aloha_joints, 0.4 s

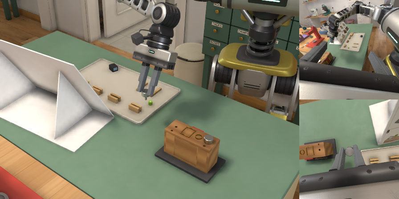R joints 103 59 -101 114 -110 78 72, 494 -268 157, 45 -11 -89, -24 -97 0, 22. L joints 40 32 11 140 -66 87 -23, 268 106 363, 9 -96 -26, -92 1 -38, 110. Torso joints 424. Base. Camera 1322 32 734, -78 -27 -57, -33 94 0
[0.704, 0.566, 0.195, 2.447, -1.155, 1.517, -0.394, 1.00, 1.792, 1.028, -1.755, 1.991, -1.920, 1.365, 1.254, 0.20, 0.424, 0.000, 0.000, 0.000]

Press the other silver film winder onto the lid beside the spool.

[0.680, 0.560, 0.202, 2.455, -1.159, 1.519, -0.408, 1.00, 1.734, 0.773, -1.728, 1.810, -1.898, 1.277, 1.126, 0.00, 0.429, 0.000, 0.000, 0.000]
